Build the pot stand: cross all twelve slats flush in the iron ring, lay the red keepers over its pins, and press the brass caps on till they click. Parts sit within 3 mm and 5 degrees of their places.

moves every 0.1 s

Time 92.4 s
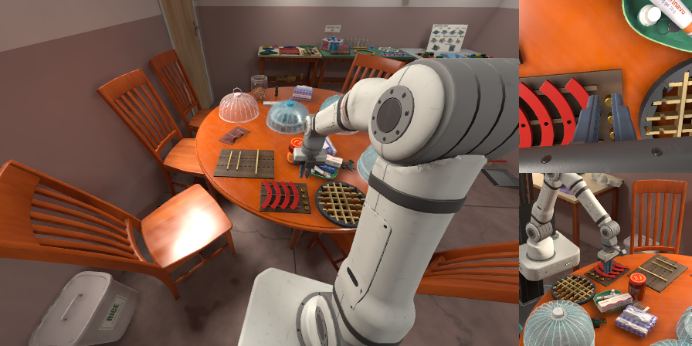C547 R544631371500600501600500495013e547522293

R457500532
R457500532
R457501533
R457500533
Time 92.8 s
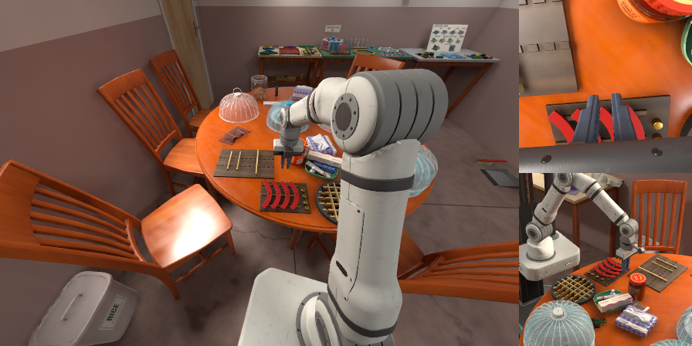C547 R526631385500600501600500495013e540528304

R457500532
R457500532
R458501532
R461503530
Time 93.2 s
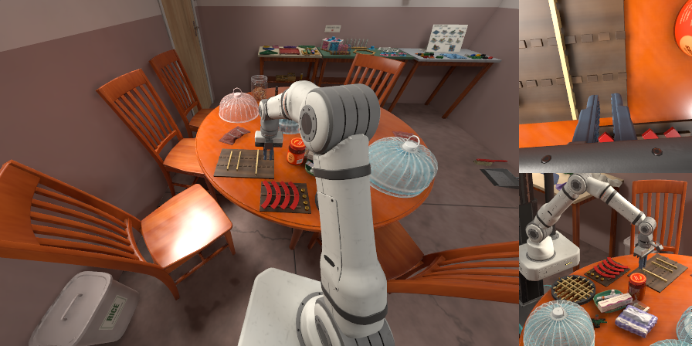C547 R510631396500600501600500495013e531537315

R467505525
R478507516
R488509509
R496506503
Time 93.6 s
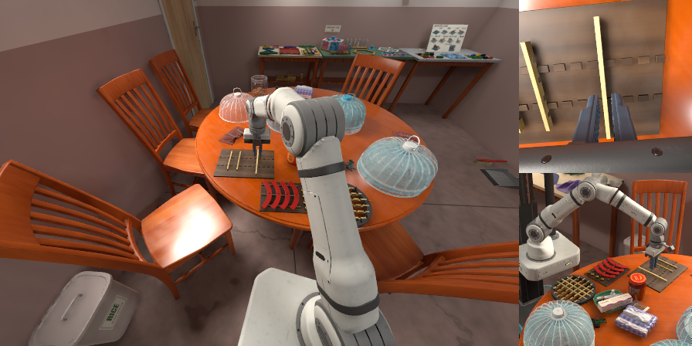C547 R498633405500600501600500495013e526544322

hold
hold
R501500500499500500500
R500500500
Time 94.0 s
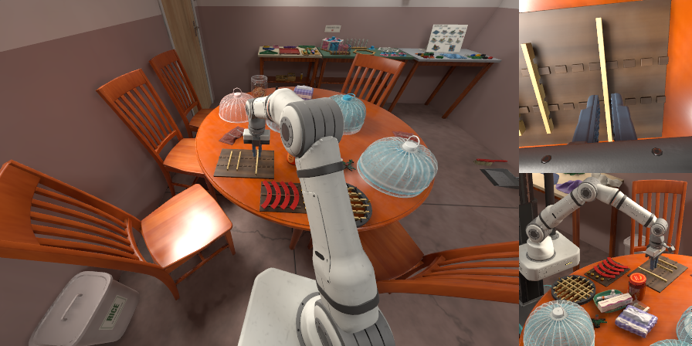C547 R498635405500600500600500496013e526545322

R500504500500500500500
R500510500
R500517500
R500520500
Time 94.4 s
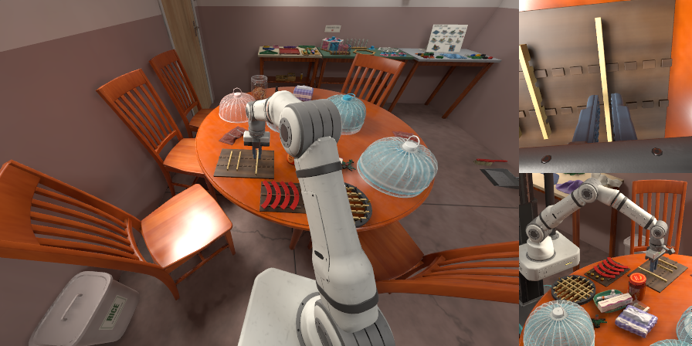C547 R498637405500600500600500496013e525546323

R500517499
R500511500
R500506500
hold
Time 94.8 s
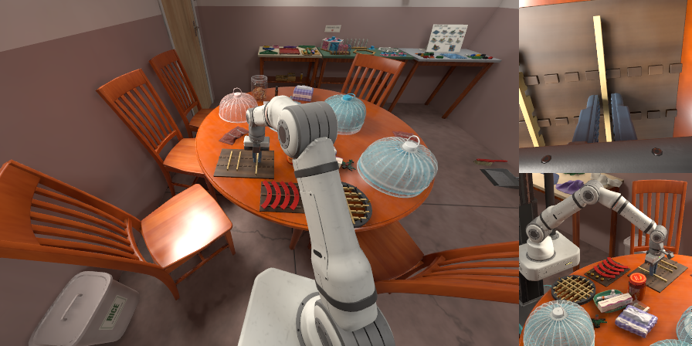C547 R498644405500600500600500496013e525548325

hold
R500499500500500500487
hold
hold
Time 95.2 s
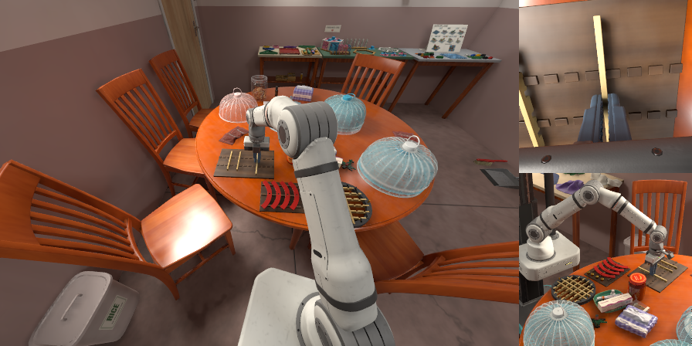C547 R498644405500600500600500496005e525548325

hold
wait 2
R500491500
R502482498
R510472489500500501500
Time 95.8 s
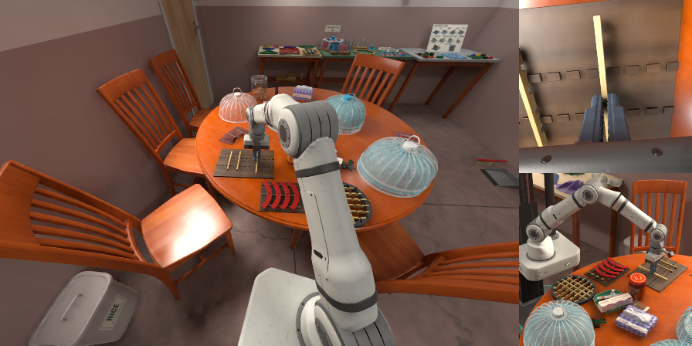C547 R498640405500600500600500496005e525546323

R521470479500500502500
R530476469500500502500
R535487463500500502500
R537496460499500502500
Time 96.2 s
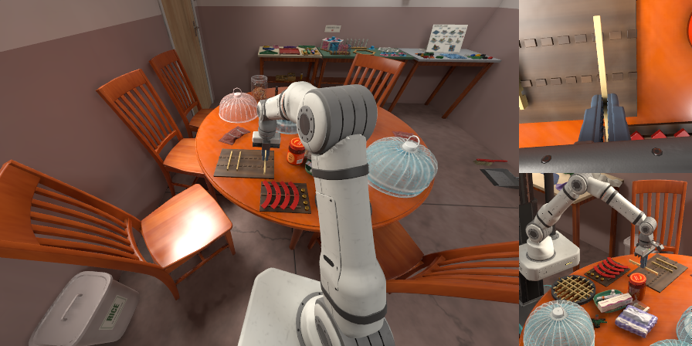C547 R509631394497600501600503496005e533534312

R539498460499500503500
R539500461
R540499463500500502500
R541499465500500502500
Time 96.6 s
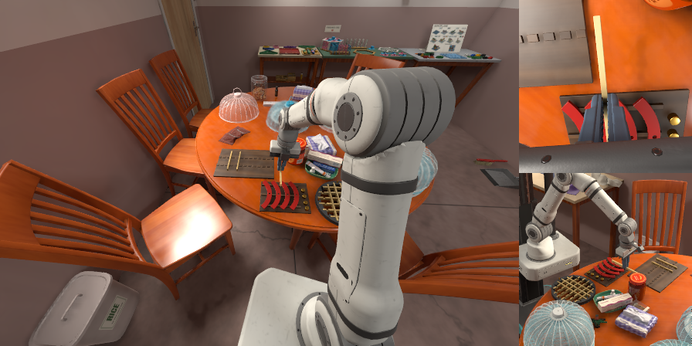C547 R525631378493600501600507496005e541525299

R543499466500500503500
R545500469500500503500
R546500471500500502500
R548500474500500502500
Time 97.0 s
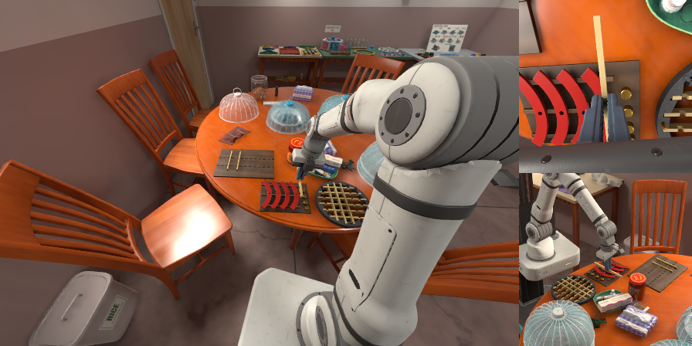C547 R544631365489599501599511496005e549520288

R549500476499500502500
R550499479499500502500
R551500482500500502500
R552500484500500502500
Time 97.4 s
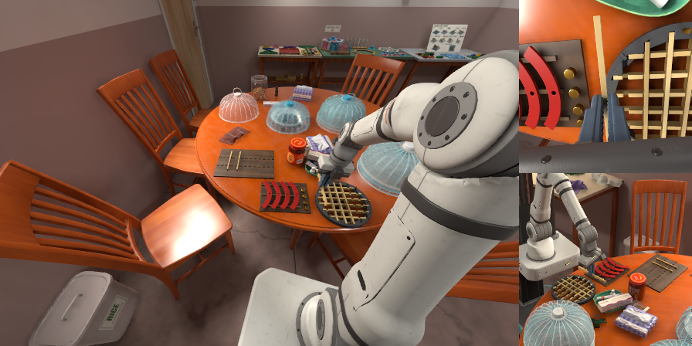C547 R565631357485599501599515496005e555519283

R552500485500500502500
R552501485500500502500
R551504485500500502500
R543513488500500502500
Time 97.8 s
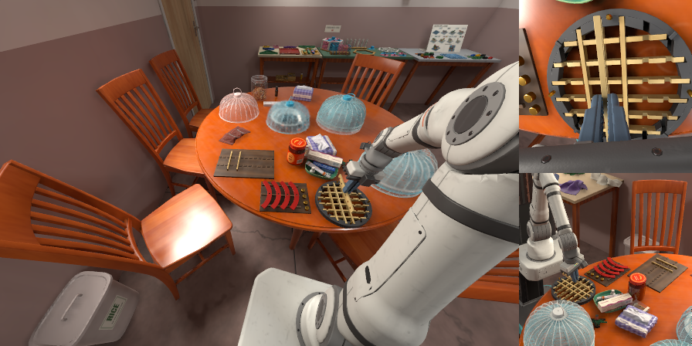C547 R586632350481598502598519496005e563520283

R531521492
R516522496
R506517498
R501509499
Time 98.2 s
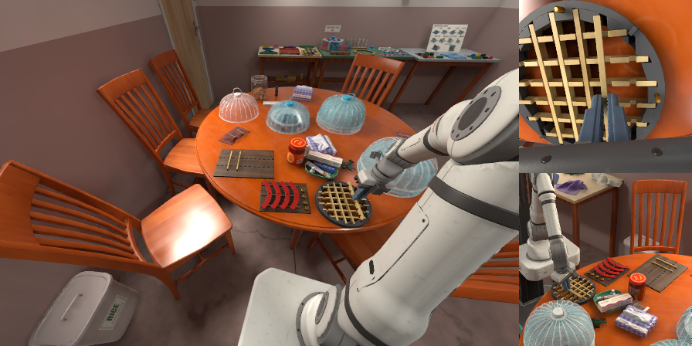C547 R595640348480598501598520496005e569522287

hold
hold
R499501500
R500503501
R501504501
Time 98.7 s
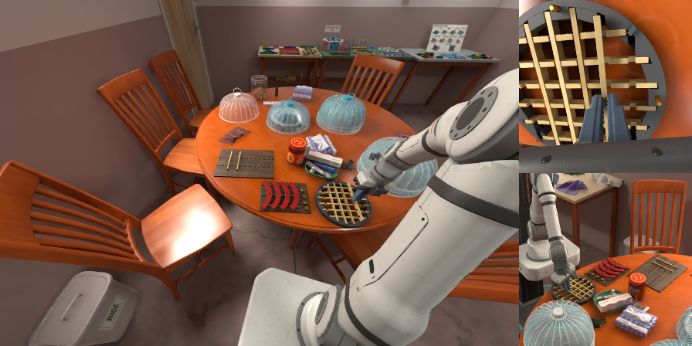C547 R595641348481598501598519496005e569523288

R502503500
R502502499
R502501500
R501502500500500495500
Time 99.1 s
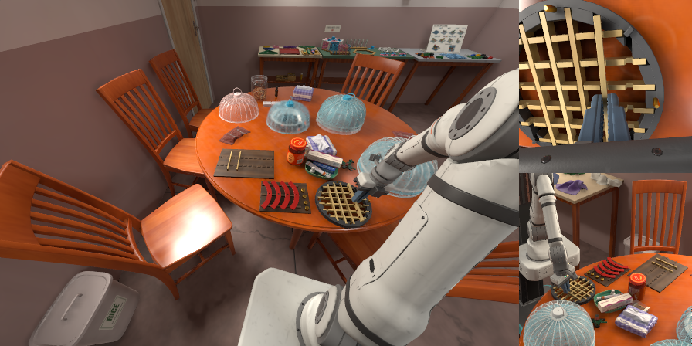C547 R596642348480598501598520496005e570523288

R500503500499500490500
R499505500499500488500
R499506501500500489500
R499505500500500492500
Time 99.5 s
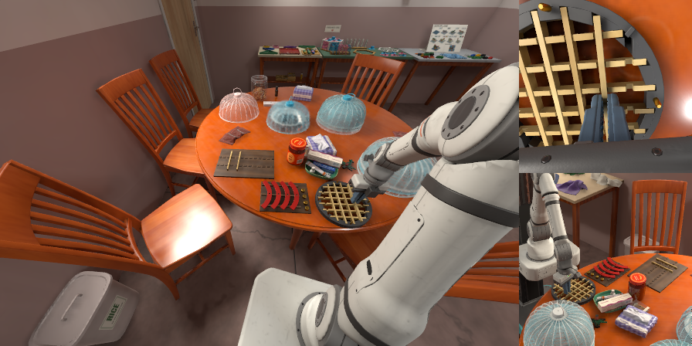C547 R595644348495600501600505495005e566522288

R500504500500500495500
R500502500
R500500500500500499500
hold
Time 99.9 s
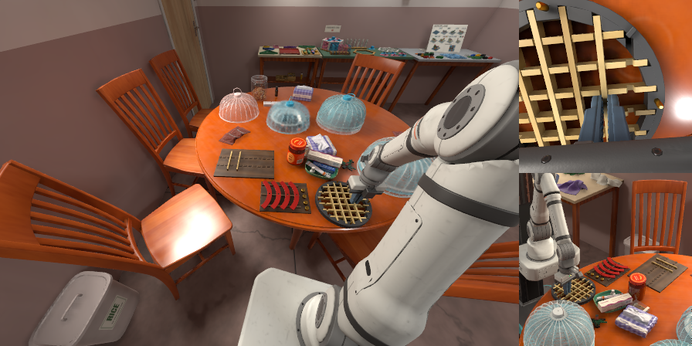C547 R595645348500600501600500495005e565522288

R500500500
R500500500500500500510
R500500500500500500508
R500499500
hold
R500498500
R500491500
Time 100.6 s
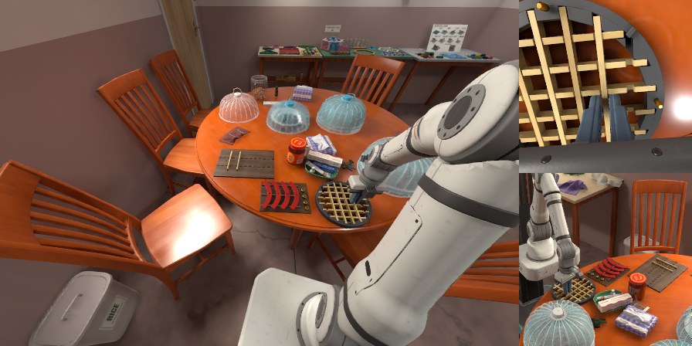C547 R595644348500600501600500495012e565522288

R498482501
R489472505
R477467512
R464475519
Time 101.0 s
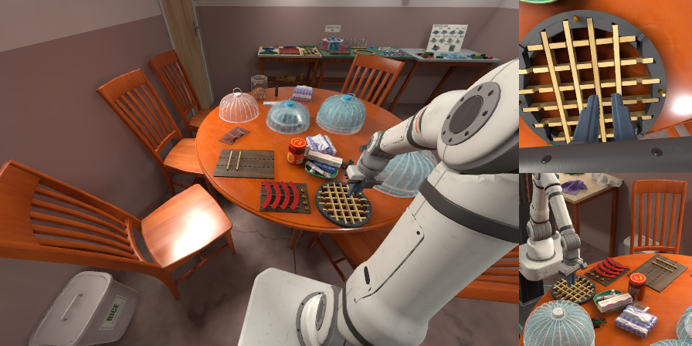C547 R591634350500600501600500495013e561520282

R455487523
R451496525
R450499525
R450500525
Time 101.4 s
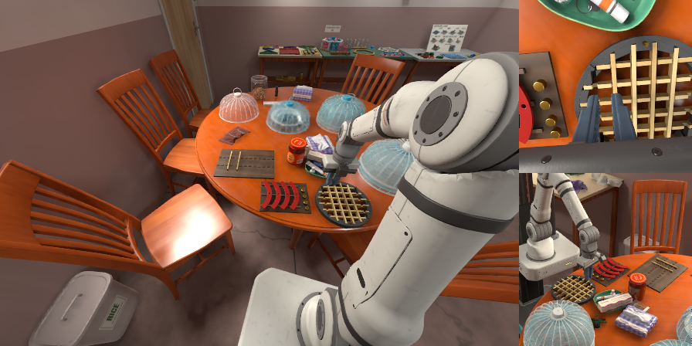C547 R569631361500600501600500495013e555520285

R450501525
R450500525
R450500525
R450501526
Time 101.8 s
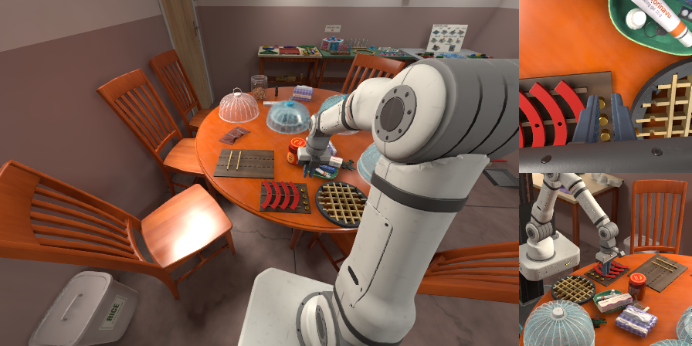C547 R548631371500600500600500495013e549522292

R450501526
R450500525
R450500525
R450500525
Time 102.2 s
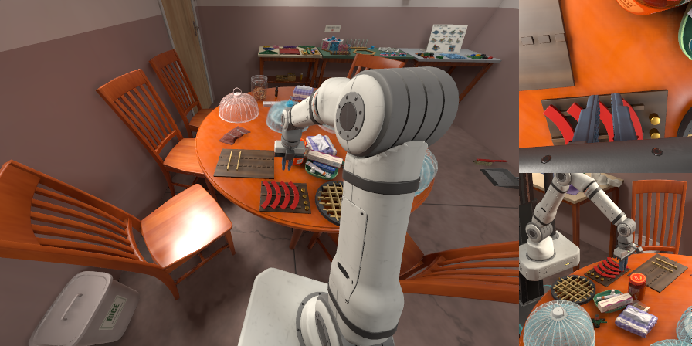C547 R529631380500600500600500495013e541526301

R450500525
R450500525
R450500525
R450500525
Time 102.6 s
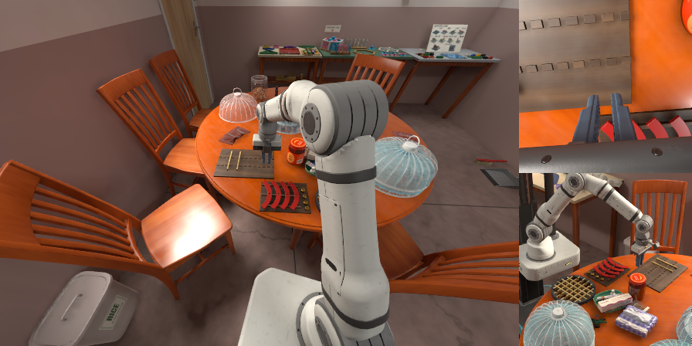C547 R508631391500600500600500495013e532533310

R451500525
R451500525
R451501525
R454502523
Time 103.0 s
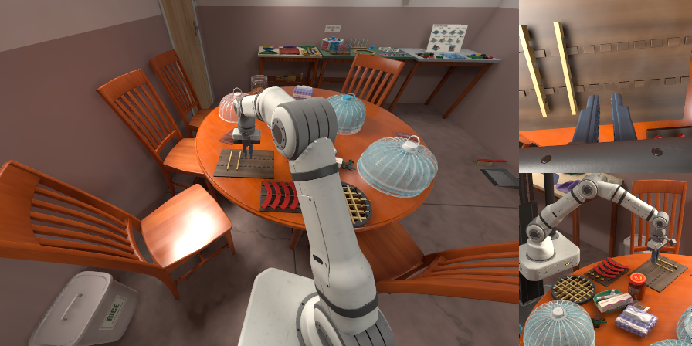C547 R485631402500600500600500495013e521543319

R460505520
R473508514
R486510507
R495506502
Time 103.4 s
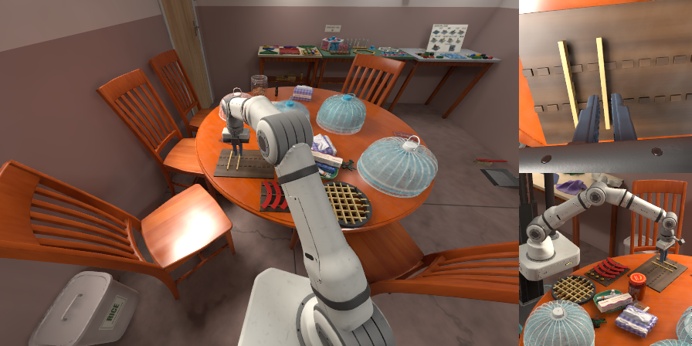C547 R476634406500600500600500495013e514553325

hold
hold
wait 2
R500507500
R500515500
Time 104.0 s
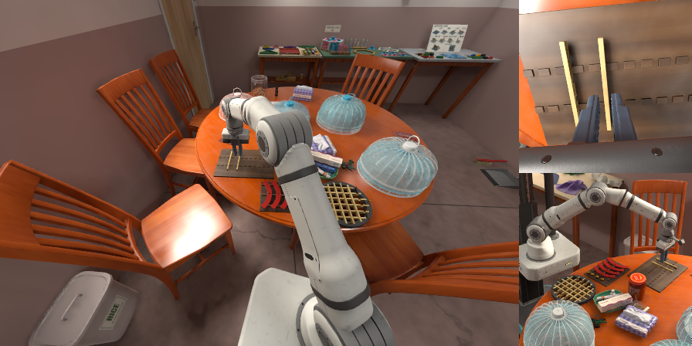C547 R475635407499600501600501496013e514553325

R500520500
R500518500
R500514500
R500509500
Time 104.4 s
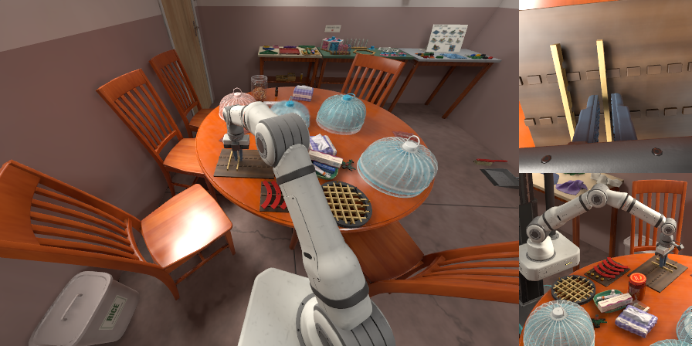C547 R475643407499600500600501496013e513555327

R500504500
hold
hold
R500499500500500500487
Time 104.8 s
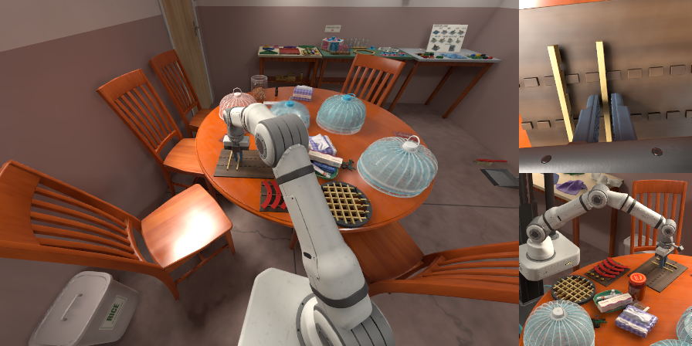C547 R475644407499600500600501496013e513556327

hold
hold
hold
hold
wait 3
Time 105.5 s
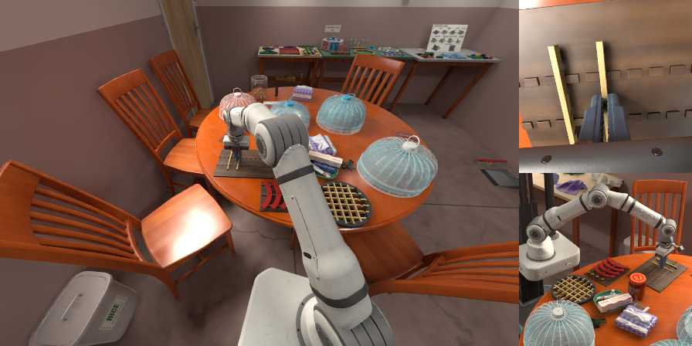C547 R475644407499600500600501496005e513556327

R501491500
R503482498
R515476490500500499500
R529477481499500498500
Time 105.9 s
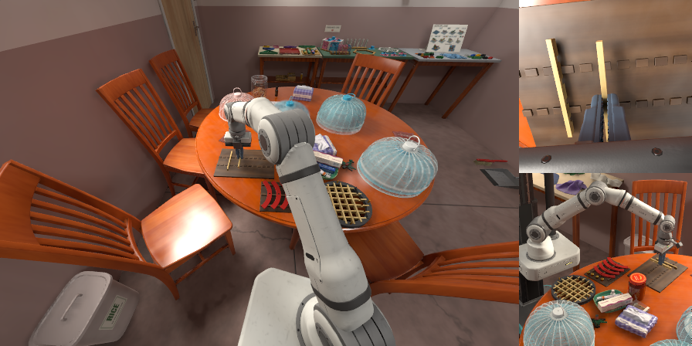C547 R479637404500600501600500495005e515552325

R540483474499500497500
R545492471499500497500
R547498470500500497500
R547499470500500497500
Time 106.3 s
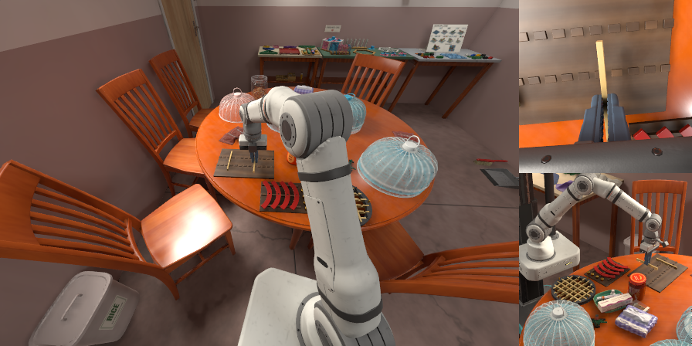C547 R498634393504600500600496496005e524539315

R547499469500500496500
R547500470499500496500
R547499470499500497500
R547499470500500497500
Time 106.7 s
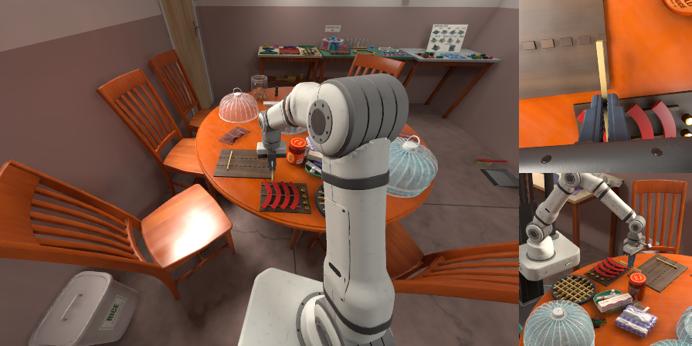C547 R515634382508600500600492496005e533530305

R547499470500500497500
R547499470499500496500
R547500470499500496500
R546500470500500497500
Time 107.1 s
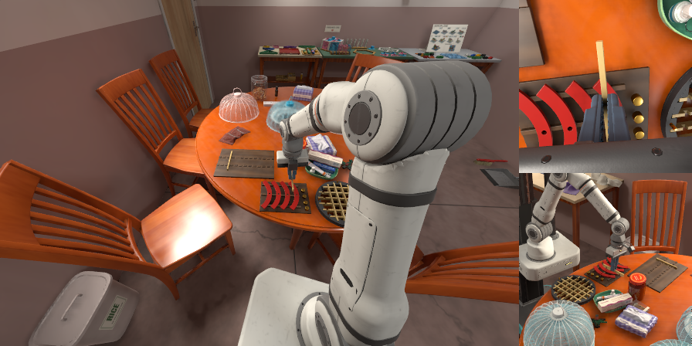C547 R537634368513599500599487496005e541523294

R546499469500500497500
R547499470500500496500
R547500470499500496500
R545501471499500497500
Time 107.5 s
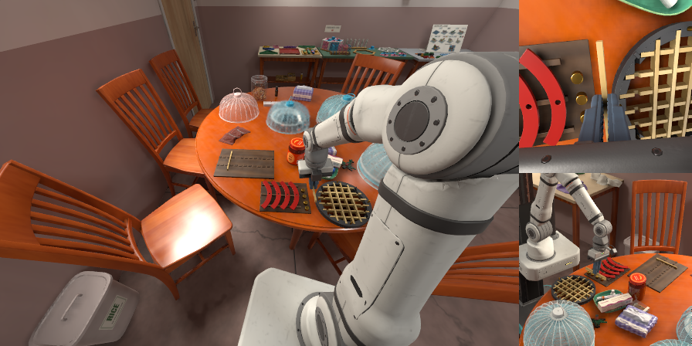C547 R557634356517599500598483496005e547519284

R539507475500500497500
R531513480
R518516488
R507515496
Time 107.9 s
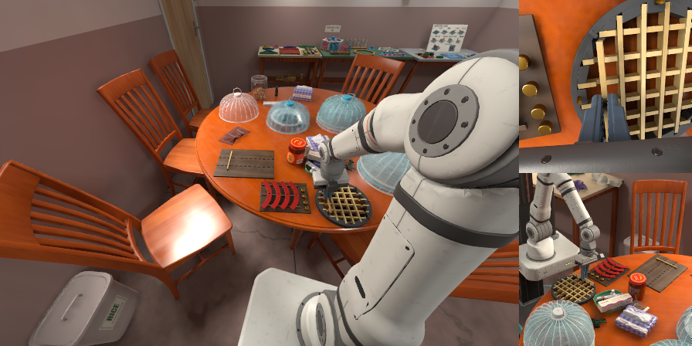C547 R567639349519598500598481496005e550518281

R500509500
hold
hold
hold
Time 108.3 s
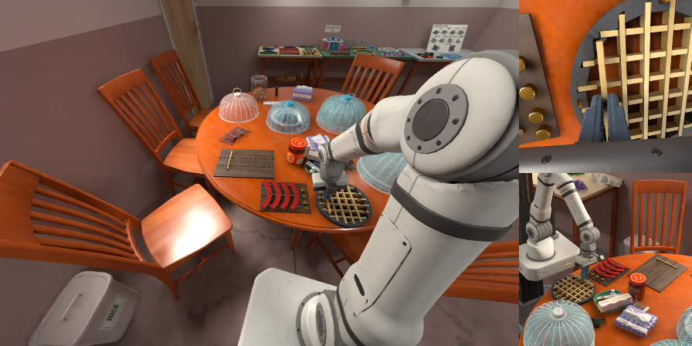C547 R567641349519598500598481496005e550519282

R500502500
R500504500
R500504500
R499502500
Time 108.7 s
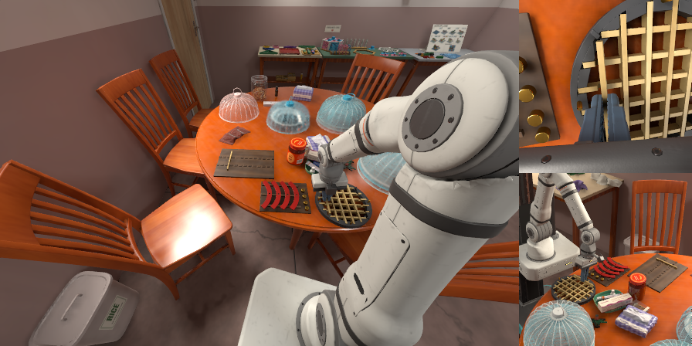C547 R567642349519598500598481496005e550519283

R498501500
R497502500
R498503500500500505500
R500504500500500509500
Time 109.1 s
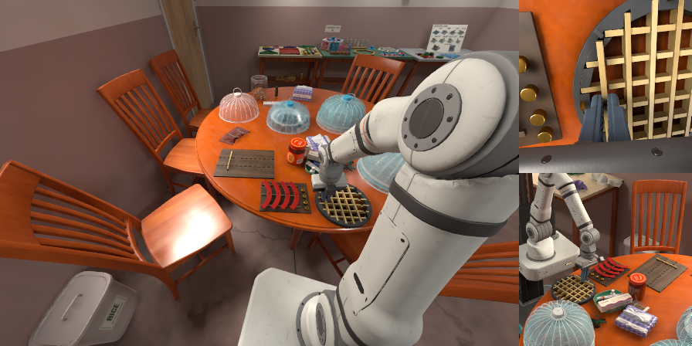C547 R567643349515599500599485496005e551519284

R501505501501500512500
R501505501501500511500
R501504500501500508500
R500504500500500505500
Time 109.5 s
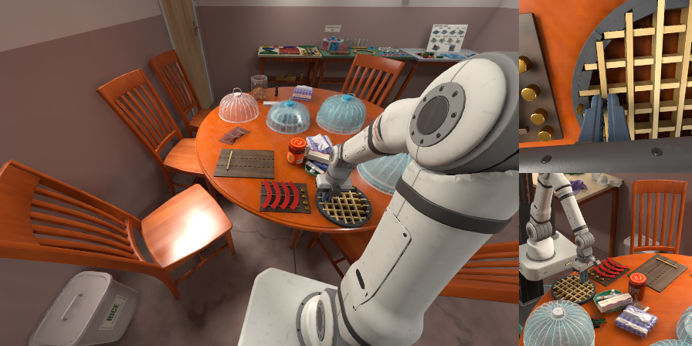C547 R567645349501600501600499496005e554520285

R500502500500500503500
hold
R500500500
hold
R500500500500500500510
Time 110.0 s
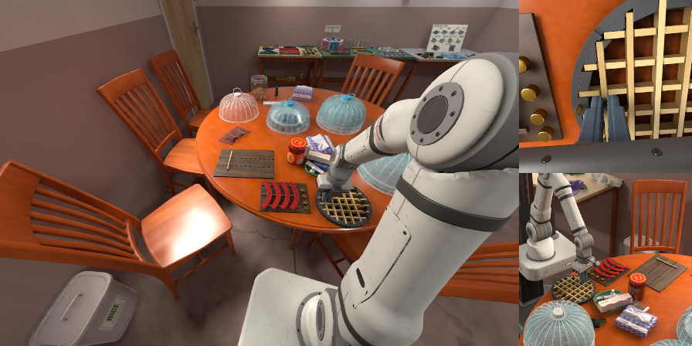C547 R567645349500600501600500496005e554520285

R500499500500500500508
hold
hold
R500498499
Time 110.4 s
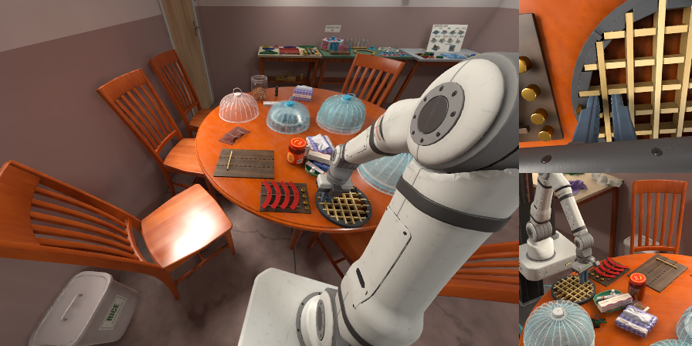C547 R567645349500600501600500496013e554520285

R500491499
R498483501
R490473506
R480467512
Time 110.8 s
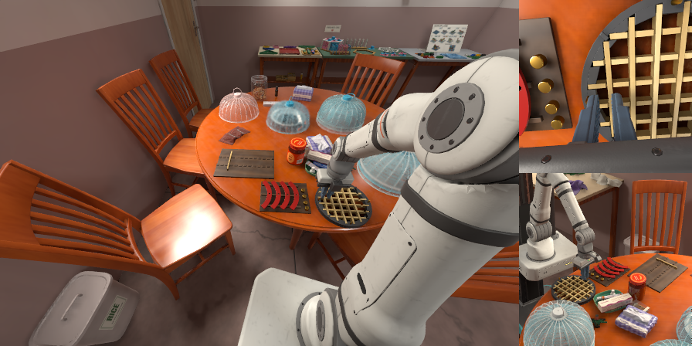C547 R564637351500600501600500496013e553518281

R467474519
R458486525
R453496528
R453499528
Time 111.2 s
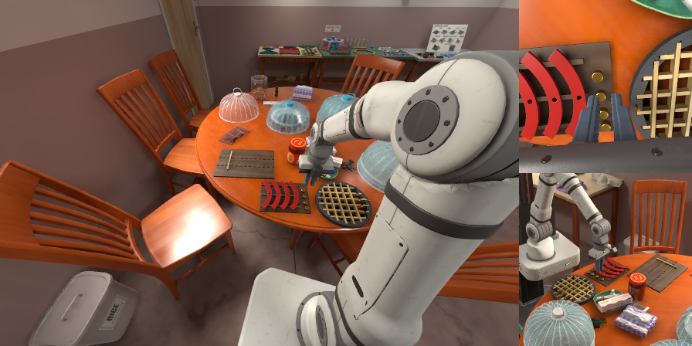C547 R547631361500600501600500496013e548519283

R453500527
R453501528
R452501527
R452500527
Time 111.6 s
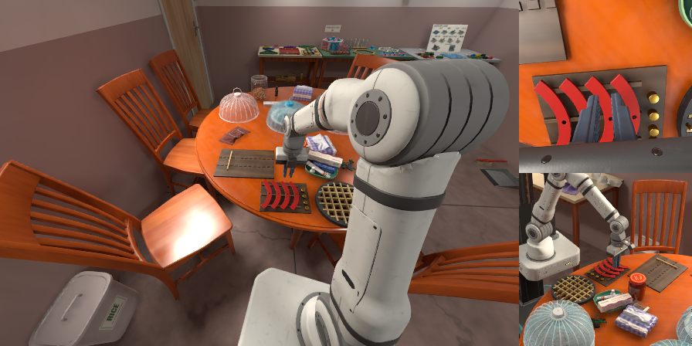C547 R527631372500600500600500496013e542522293

R453500527
R453500528
R453500528
R453500527500500500500
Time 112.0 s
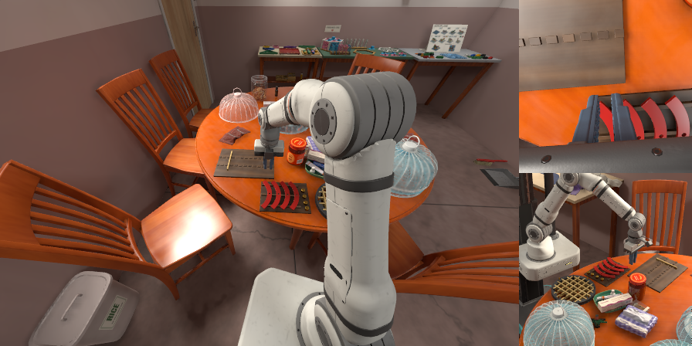C547 R508631383500600500600500496013e533528303

R453500527
R453501527
R453501527
R453500527
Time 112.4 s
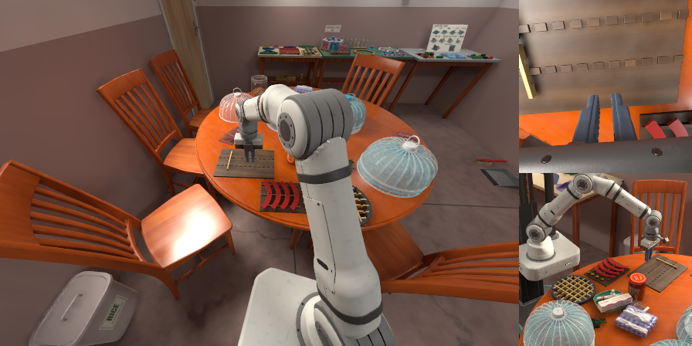C547 R490631392500600500600500496013e523538313

R453500528
R453500527
R456503525
R462505521
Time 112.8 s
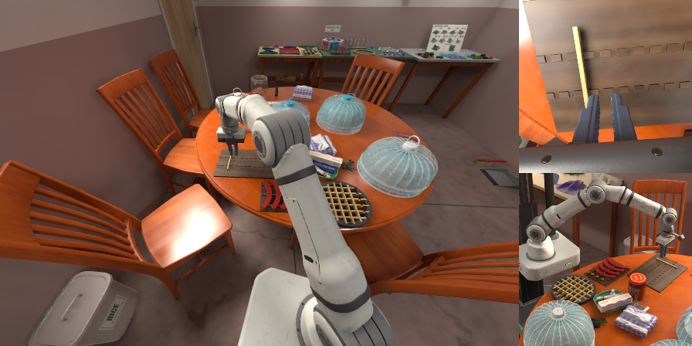C547 R471631403500600500600500496013e513551323

R475508515
R488509508
R496506503
hold
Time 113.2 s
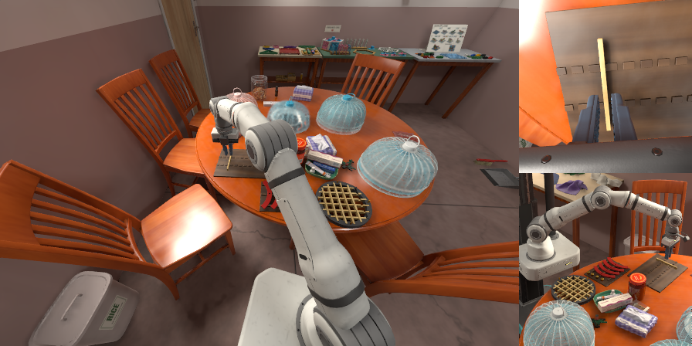C547 R464635407500600500600500496013e508559327

hold
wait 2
R500507499
R500515499
R500520500
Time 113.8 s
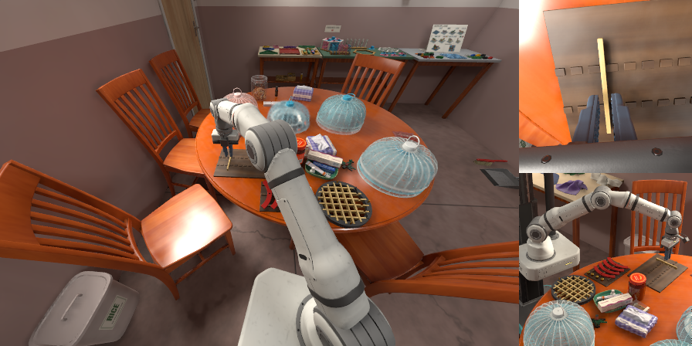C547 R464637407500600500600500496013e508560327

R500518500
R500513500
R500508500
R500504500
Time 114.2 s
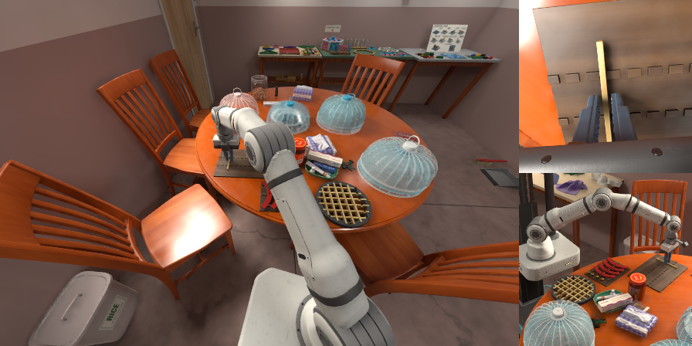C547 R464643407500600500600500496013e507561328

hold
hold
R500500500500500500487
hold
hold
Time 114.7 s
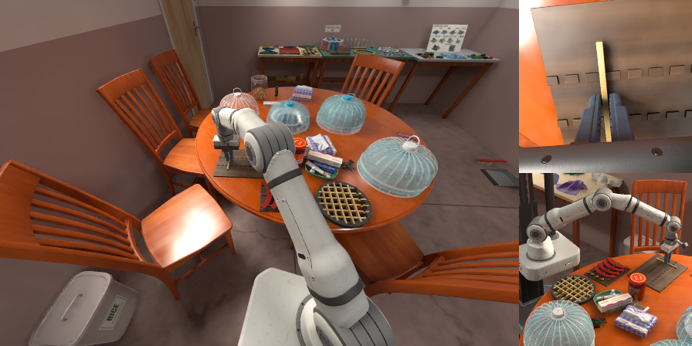C547 R464644407500600500600500496006e507562328

hold
hold
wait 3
R501490499
R504480498
